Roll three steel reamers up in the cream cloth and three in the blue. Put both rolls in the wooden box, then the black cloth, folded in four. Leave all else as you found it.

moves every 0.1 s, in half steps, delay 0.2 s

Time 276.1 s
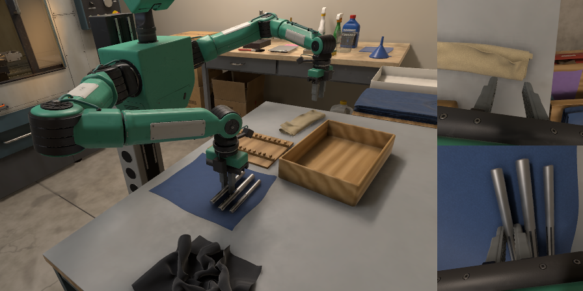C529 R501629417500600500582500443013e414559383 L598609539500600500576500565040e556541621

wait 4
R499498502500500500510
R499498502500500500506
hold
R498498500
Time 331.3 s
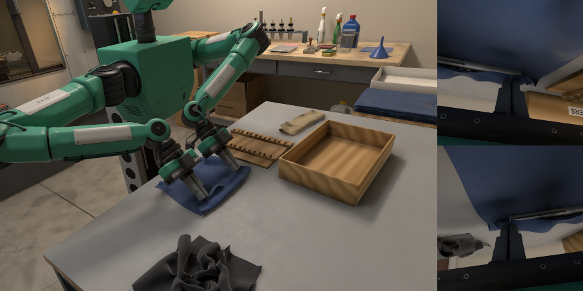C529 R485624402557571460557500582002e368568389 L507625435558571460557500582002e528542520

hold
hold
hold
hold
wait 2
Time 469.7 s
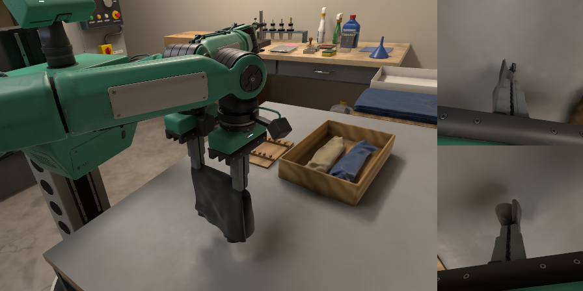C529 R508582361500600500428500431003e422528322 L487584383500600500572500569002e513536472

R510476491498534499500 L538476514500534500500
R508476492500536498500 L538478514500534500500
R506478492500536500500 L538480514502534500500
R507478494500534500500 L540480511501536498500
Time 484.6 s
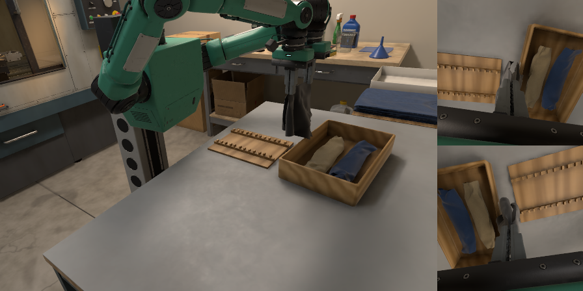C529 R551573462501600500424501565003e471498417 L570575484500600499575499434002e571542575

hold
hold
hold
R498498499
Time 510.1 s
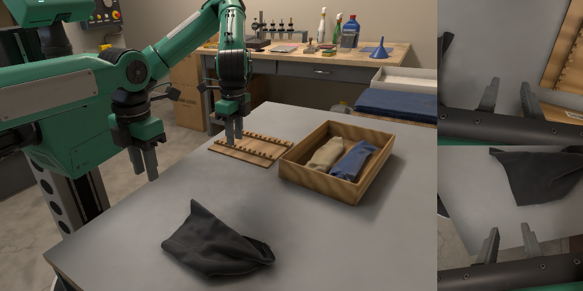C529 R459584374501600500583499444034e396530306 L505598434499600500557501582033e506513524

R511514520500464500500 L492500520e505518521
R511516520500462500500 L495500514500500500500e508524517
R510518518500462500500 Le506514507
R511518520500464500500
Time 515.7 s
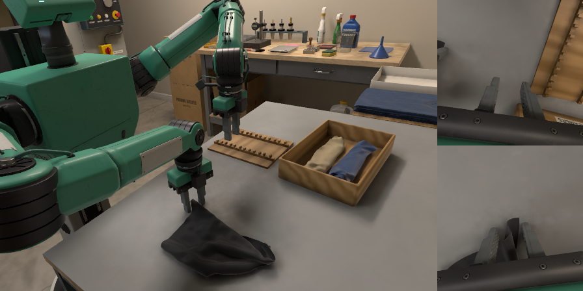C529 R477630402501600500575500566037e432557322 L504599440499600500557501582033e506517530

hold
R498506499500500500495
hold
hold
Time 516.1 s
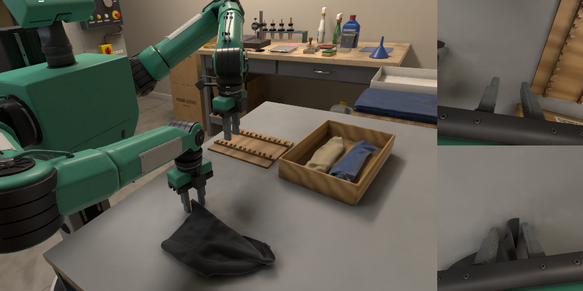C529 R477630402501600500575499566032e431557322 L504599440499600500557501582033e506517530

L498498500
R498504500500500500492
hold
hold
R498504500498500499503
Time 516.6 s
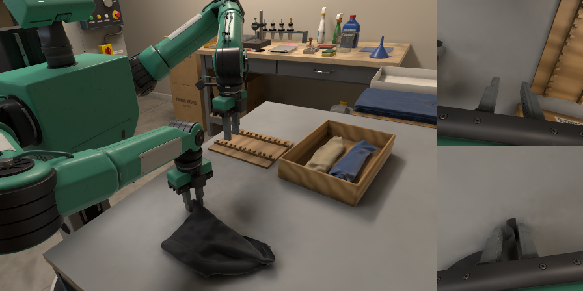C529 R477630402501600500575499566024e431557322 L504599440499600500557501582033e506517530

R498504500498500499496
R498506500500500500500
R498504500
hold
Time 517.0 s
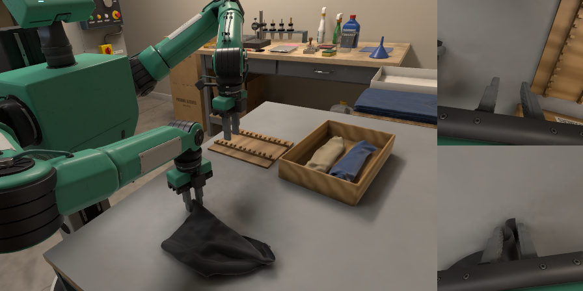C529 R477630402501600500575499566020e432557322 L504599440499600500557501582033e506517530

R498506500500500500494
hold
R498504500
hold
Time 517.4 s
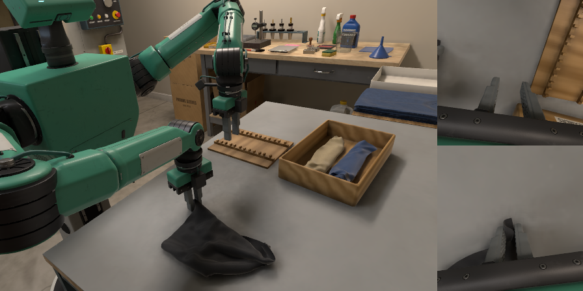C529 R477630402501600500575499566015e432557322 L504599440499600500557501582033e506517530

R498504500500500500492
R498504499500500500493
R498504499500500500495
R498504499500500500495
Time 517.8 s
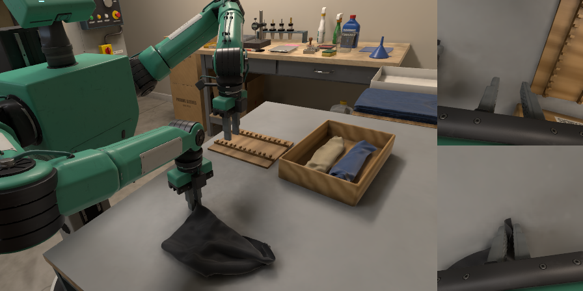C529 R477630402501600500575499566011e432557322 L504599440499600500557501582033e506517530

R498504499498500500495
hold
R496506499
hold
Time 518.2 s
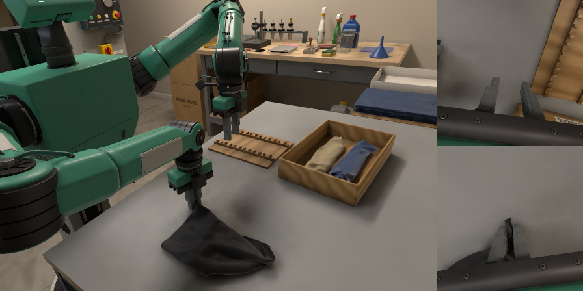C529 R477630402501600500575500566010e432557322 L504599440499600500557501582033e506517530

R496504499500500500500
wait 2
R496500499
R496498499
R494494499
R494486499
R494480499
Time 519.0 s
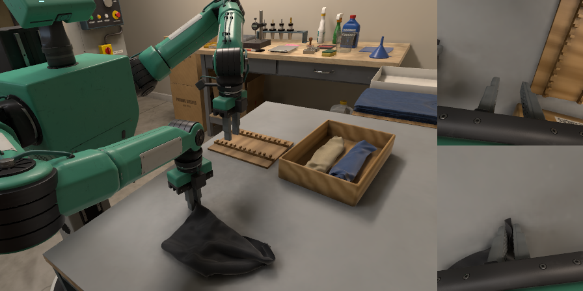C529 R477629402501600500575500566010e431557322 L504599440499600500557501582033e506517530

R493478497
R492474494500496500500
R489470490500494500500
R487466487500492500500
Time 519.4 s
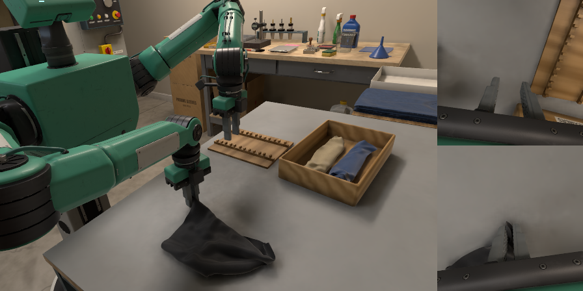C529 R476625401501600500575500567010e430554321 L504599440499600500557501582033e506517530

R489466486500492500500
R489466486500494502500
R489470488500494502500
R491478490500494500500
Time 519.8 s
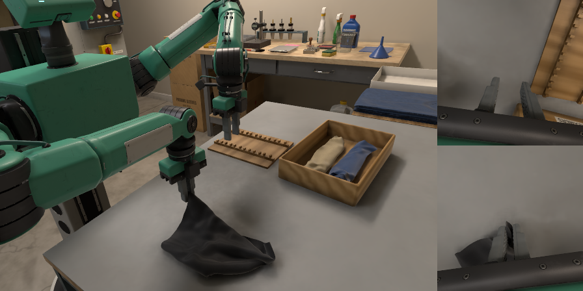C529 R474618398500600500571500571010e426551318 L504599440499600500557501582033e506517530

R494484493
hold
hold
hold
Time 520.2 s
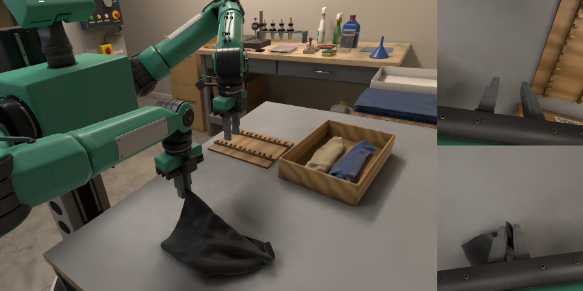C529 R473615397500600500569500572010e425549317 L504599440499600500557501582033e506517530

hold
R495494495500498500500
R490490492
R484484483500498500500
R479476474500496500500 L495498497
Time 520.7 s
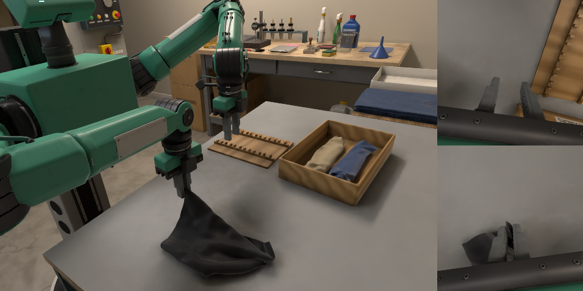C529 R472614396500600500568500573010e424549316 L504599440499600500557501582033e506517530

R476470469500494500500 L491500490
R473468465500494500500 L487502480
R472468461500494500500e456480478 L483504471
R470468462499494502500e455484476 L477506464
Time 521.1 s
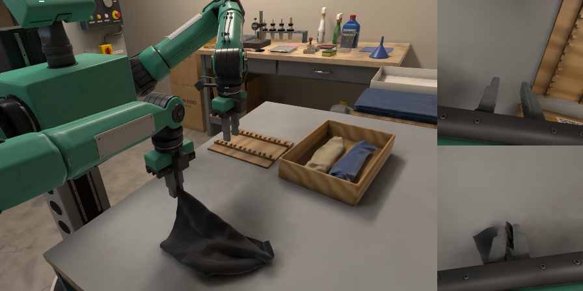C529 R467608389500600500565500576010e416547311 L503599438499600500557501582033e507516527

R470470462498494500500e453492474 L474506459
R470476462500494500500e453500476 L476506458
R470482460500494500500e449500475 L476506458
R468486458500494502500 L476506458
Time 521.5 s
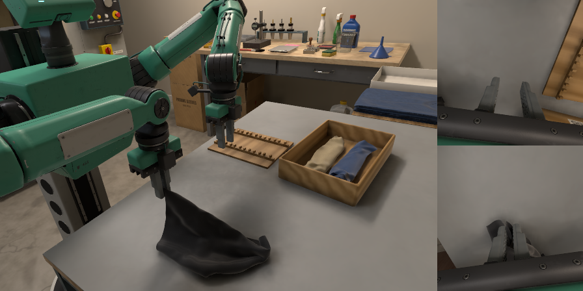C529 R461601380500600500561500579010e406544306 L498601429499600500557500582033e508514517

R468488458 L476506458
R468488458500496500500 L474506459
R468490460 L474506459e498496449
R470494460498496500500 L476506460e498496447
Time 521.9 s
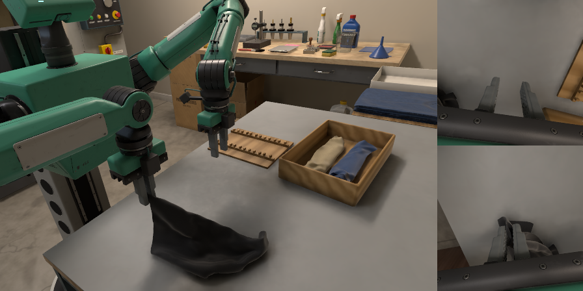C529 R454599370500600500559500581010e393545301 L493603419499600500557500582033e508514506

R470498462 L476506460e498500449
R471502464500498500500 L476508458e498502449
R471506464 L476508458
R473508463 L476506460
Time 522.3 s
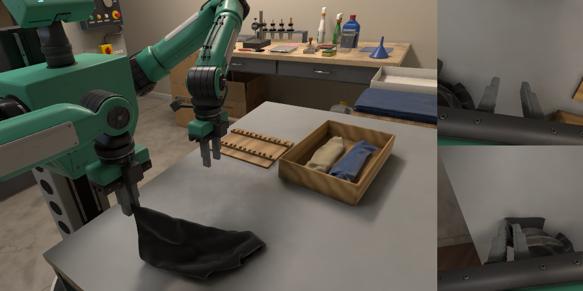C529 R448599361500600500557500582010e382547297 L488605410499600500557500582033e508513495

R476510467 L479506464
R479508474 L483504471
R484504483 L487502480
R490502492 L491500490
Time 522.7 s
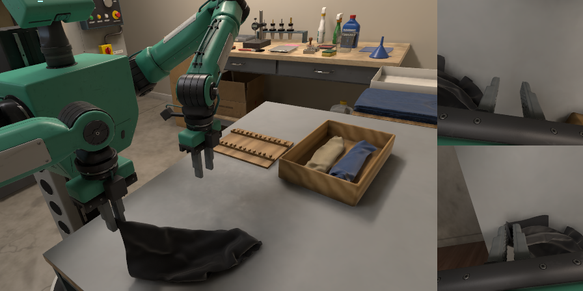C529 R443602354500600500557500582010e372551295 L484606402499600500557500582033e507514486

hold
hold
R500498502
hold
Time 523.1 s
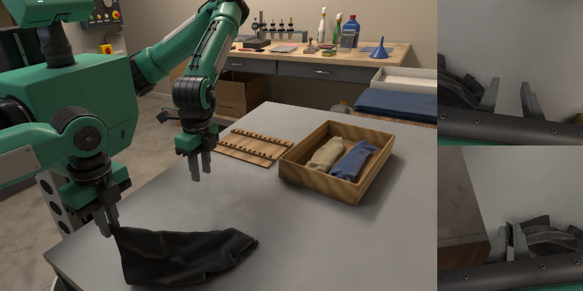C529 R442602353500600500557500582010e370551295 L483606401499600500557500582033e506514484

hold
hold
R499498504
R501498506 L501500504
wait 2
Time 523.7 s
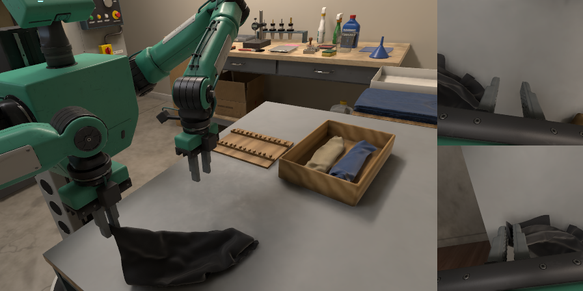C529 R442602353500600500557500582010e370551295 L483606401499600500557500582033e506514484

L499498504
hold
R498498500 L498498500
R499498496 L495498497
R503500485 L491500490
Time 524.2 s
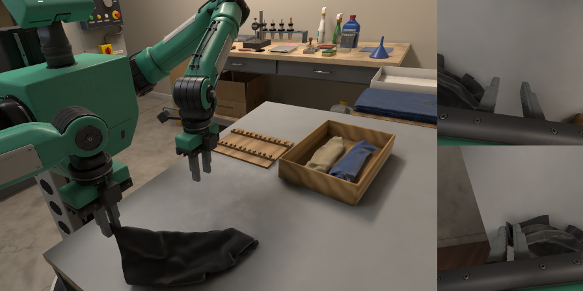C529 R443602353500600500557500582010e370551295 L483606401499600500557500582033e507514484

R504502474 L485500481e492500473
R504504466e483502498 L481500472e490500465
R504506458 L478500468e491502461
R508506455 L478500466e491506461
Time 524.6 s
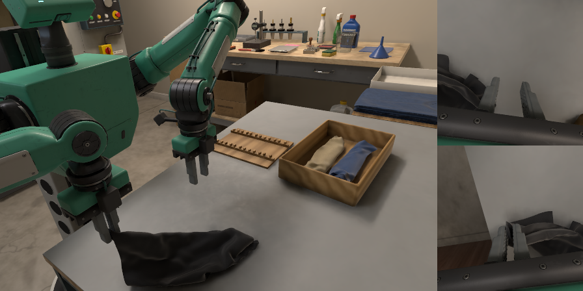C529 R444603348500600500557500582010e367552295 L481606397500600500557500582033e505514479

R508506457 L478502466e488506460
R508506457 L475502465
R507508459 L475502465
R507508459 L475504463
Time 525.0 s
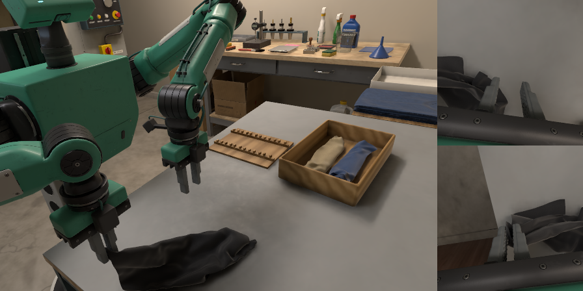C529 R446605338500600500557500582010e363554294 L476607389500600500557500582033e502514471

R509508461 L474506461
R508508465 L472508461
R507508470 L472508459e481510453
R505506476 L472508459e478510452
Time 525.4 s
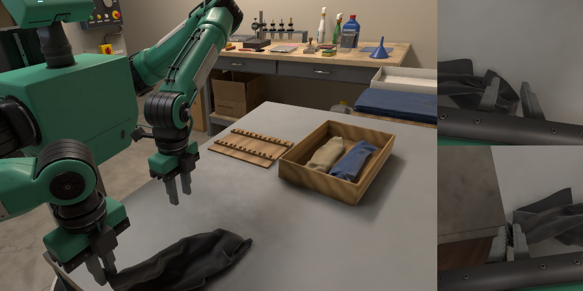C529 R447607329500600500557500582010e361556294 L470609380500600500557500582033e499517461

R503502485 L471510457e479514454
R502500491 L472510461
L476508467
L481504474
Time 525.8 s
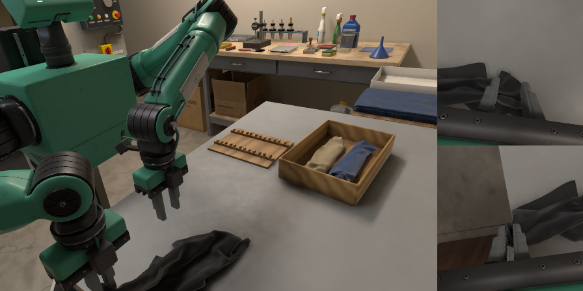C529 R448608325500600500557500582010e360556294 L464611371500600500557500582033e495519452

L488502482
L492500494
hold
L499498502
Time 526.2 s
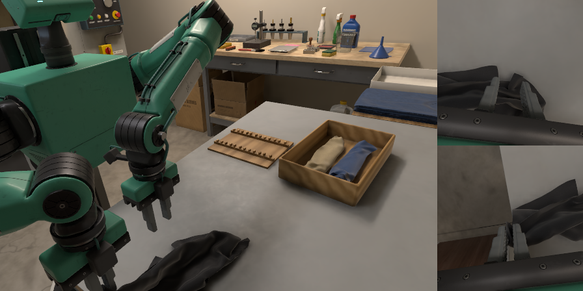C529 R448608325500600500557500582010e360556294 L462612367500600500557500582033e492521447

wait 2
R499498502503500497500 L498502499500498500500
R499498502507500494500 L494506493500494500500
R499498502512500491500 L490512484500488500500
R499498502520500487500 L485518479500484500500
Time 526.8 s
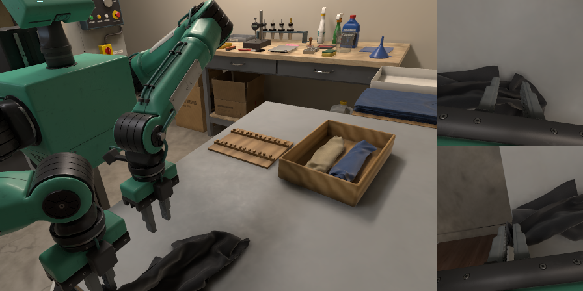C529 R448608325501600502557498582010e358557294 L461613366500600500556500583033e492521446

R499498502523500484500 L484520475500482500500e478512468
R499498502525500484500 L483520473498480500500
R499498504523500484500 L485520473498480500500
R501498504521500485500 L486522477500482500500
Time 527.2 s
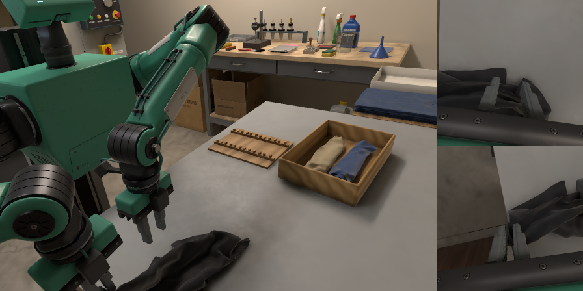C529 R448608325511598516556481581010e350560295 L458617361500600500546500589033e488524440

R501496504516500488500 L490524482500488500500
R499498502510500491500 L493524489498492500500
R499498502 L497526495e503530487
L499526496e512540489
